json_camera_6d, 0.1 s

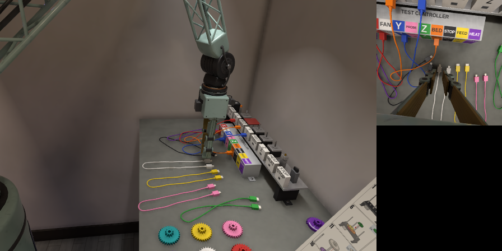R 70 96 964, -8 89 45, 14 46 -88, 23. Base. Camera 573, 8 -89 -45
{"arm": {"position": [0.070, 0.096, 0.964], "rotation": [0.987, 0.007, 0.158, 0.138, 0.456, -0.879], "gripper": 0.023}, "base": [0.000, 0.000, 0.000]}

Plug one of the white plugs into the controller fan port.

{"arm": {"position": [0.068, 0.118, 0.975], "rotation": [0.987, 0.007, 0.158, 0.137, 0.459, -0.878], "gripper": 0.023}, "base": [0.000, 0.000, 0.000]}
